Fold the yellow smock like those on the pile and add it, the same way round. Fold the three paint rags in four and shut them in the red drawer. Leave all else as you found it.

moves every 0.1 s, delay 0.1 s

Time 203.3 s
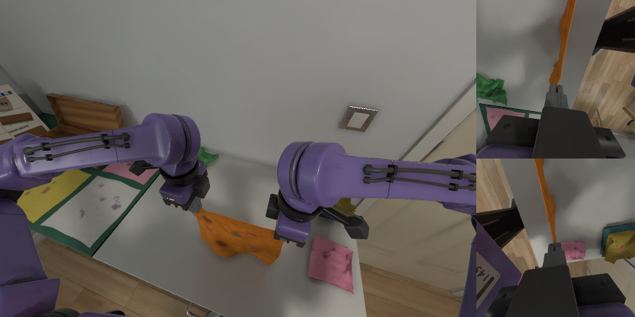C545 R525599287500600500532500595002e608559282 L474599304500600500468500405002e392559294 E506546

hold
hold
hold
hold
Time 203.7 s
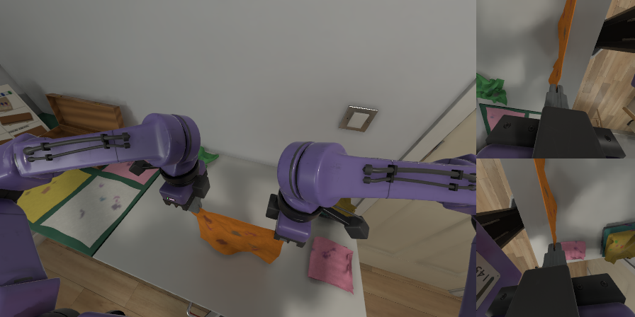C545 R525599287500600500532500595002e608559282 L474599304500600500468500405002e392559294 E506546

hold
hold
R501506503 L501506503
R502512507 L503512507
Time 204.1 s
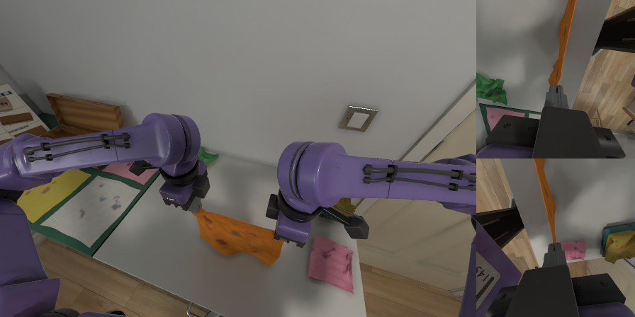C545 R525599287500600500532500595002e608559282 L474599304500600500468500405002e392559294 E506546

R504517511 L504517511
R504518513 L505518513
R505519514 L505518514e504514507
R505519515 L505519515e506516508
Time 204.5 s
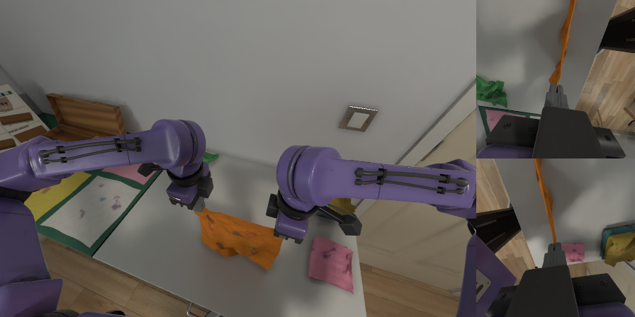C545 R526604290500600500532500595002e609563282 L476604307500600500468500405002e393561295 E506546

R506520517 L505520517
R506520519e502521500 L506520519
R507521521 L507520521
R508521522 L508521522
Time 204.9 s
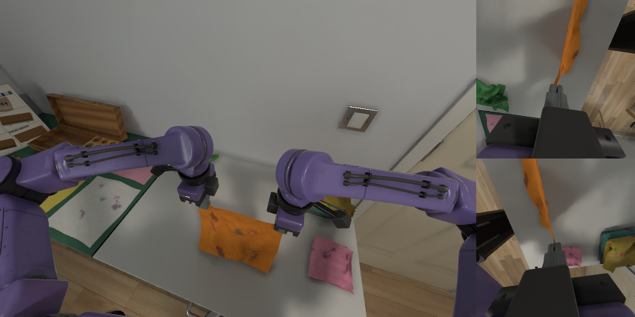C545 R528611296500600500532500595002e610569282 L478611313500600500468500405002e396567298 E506546

R509520524 L508521524
R509520525 L508521525
R508520526 L508520526
R508521526e499520499 L509520526e513515509
